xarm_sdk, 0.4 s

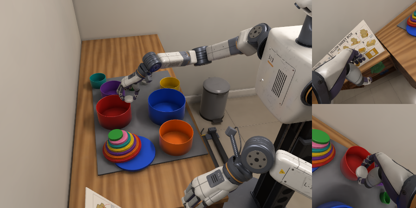R 650 -318 145, 8 0 -100, 99 -12 8, 39, tips 15 21 124, 23 75 125, 6 76 125, -10 42 56, -22 42 51. L 500 340 273, 0 0 -100, -100 0 0, 62, tips 15 -8 124, 21 -85 126, 4 -85 125, -12 -87 121, -27 -88 109. Base. Camera 689 682 935, -13 -75 -64, -98 18 -1
right.set_servo_cartesian([649.7, -317.9, 144.7, 175.7, -0.5, 83.2])
right.set_gripper_position(349)
right.move_thumb(15.3, 20.9, 124.1)
right.move_index(23.2, 75.2, 125.4)
right.move_middle(5.5, 75.6, 125.1)
right.move_ring(-10.0, 42.3, 56.1)
right.move_little(-21.9, 41.9, 50.7)
left.set_servo_cartesian([500.3, 339.9, 272.7, -180.0, -0.1, -89.9])
left.set_gripper_position(548)
left.move_thumb(15.2, -8.4, 124.4)
left.move_index(20.9, -85.5, 125.6)
left.move_middle(4.2, -85.2, 125.2)
left.move_ring(-12.3, -86.5, 121.5)
left.move_little(-27.5, -88.1, 109.2)
base.move(0.0, 0.0, 0.0)

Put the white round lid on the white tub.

right.set_servo_cartesian([604.8, -418.0, 130.3, 172.1, 0.4, 79.4])
right.set_gripper_position(216)
right.move_thumb(17.1, 42.7, 118.8)
right.move_index(22.6, 63.4, 123.3)
right.move_middle(5.5, 64.0, 122.1)
right.move_ring(-10.5, 41.8, 56.8)
right.move_little(-21.4, 41.5, 50.9)
left.set_servo_cartesian([500.3, 340.0, 272.7, -180.0, 0.0, -90.0])
left.set_gripper_position(551)
left.move_thumb(15.3, -8.1, 124.4)
left.move_index(20.9, -85.7, 125.6)
left.move_middle(4.2, -85.0, 124.9)
left.move_ring(-12.3, -86.3, 121.5)
left.move_little(-27.5, -88.3, 109.2)
